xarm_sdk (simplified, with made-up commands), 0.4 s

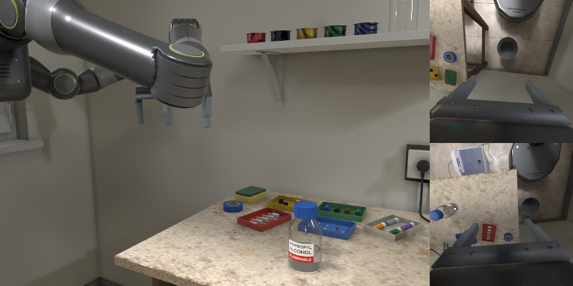R 367 -401 1023, 0 0 -100, 3 100 0, 103. L 612 -77 990, -2 -5 -100, -1 100 -5, 110. Camera -387 -962 1122, 83 53 -16, 54 -84 -2
right.set_servo_cartesian([366.7, -401.0, 1022.8, 179.8, -0.2, 178.5])
right.set_gripper_position(795)
left.set_servo_cartesian([612.0, -77.0, 990.1, -177.0, -1.1, -179.7])
left.set_gripper_position(850)

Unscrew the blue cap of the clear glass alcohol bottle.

right.set_servo_cartesian([366.9, -481.4, 999.5, 179.7, 0.0, 170.6])
right.set_gripper_position(695)
left.set_servo_cartesian([598.9, -121.1, 949.2, -162.1, -6.6, -176.9])
